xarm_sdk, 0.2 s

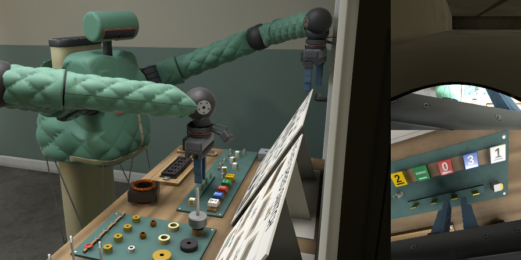R 719 -348 47, 0 0 -100, 22 -98 0, 20. L 882 124 245, 0 0 -100, 0 -100 0, 110. Camera 1260 -1221 491, -51 81 -29, 85 53 -1
right.set_servo_cartesian([719.1, -348.1, 47.3, 179.9, 0.2, 12.8])
right.set_gripper_position(151)
left.set_servo_cartesian([881.8, 124.0, 244.9, -179.8, 0.1, 0.0])
left.set_gripper_position(850)

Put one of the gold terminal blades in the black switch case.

right.set_servo_cartesian([719.4, -347.4, 43.4, 180.0, -0.2, 12.8])
left.set_servo_cartesian([880.7, 124.1, 246.3, -179.8, 0.1, 0.0])
